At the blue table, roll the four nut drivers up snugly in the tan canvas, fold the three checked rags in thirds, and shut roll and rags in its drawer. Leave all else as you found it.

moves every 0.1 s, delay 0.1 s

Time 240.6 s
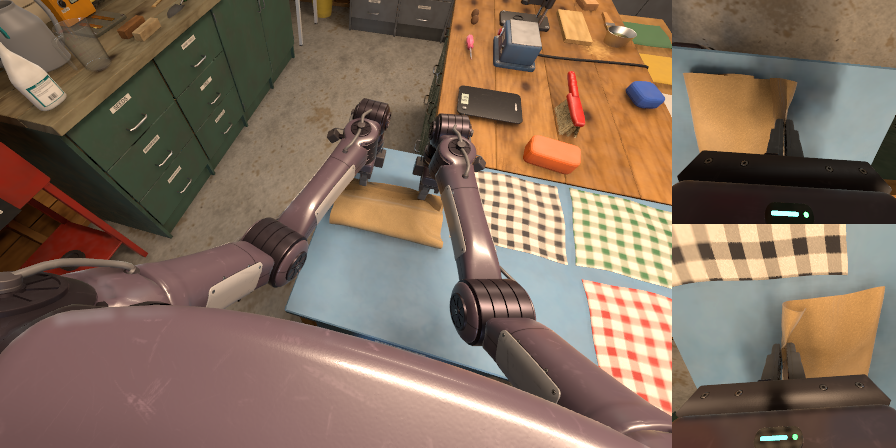C559 R563650366500600500472500404009e559600274 L523650377500600500529500596002e477599299

R500507496 L499508496
R500507496 L499507496
hold
hold
L499499499
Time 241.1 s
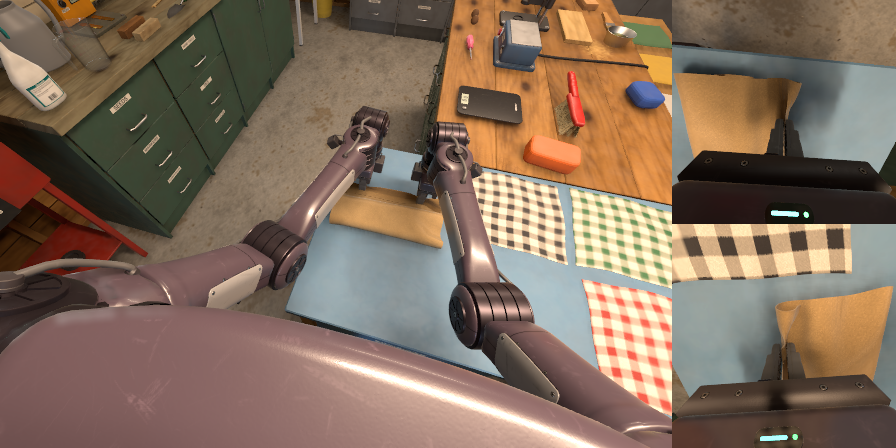C559 R563654365500600500472500404009e559601273 L523654377500600500529500596002e477600298

hold
R500500499500500500510 L499499499500500500510
R500500498500500500503 L499499499500500500506
R499499498
hold
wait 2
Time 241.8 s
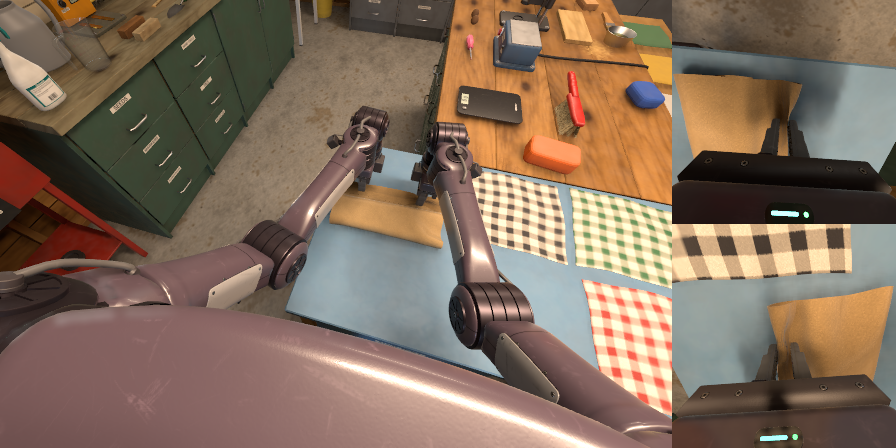C559 R562654365500600500472500404012e559601273 L523654377500600500529500596012e477600298

R500499499
R501499502 L500499502
R502499505 L501499505
R502499507 L502499506
R502499507 L502499506
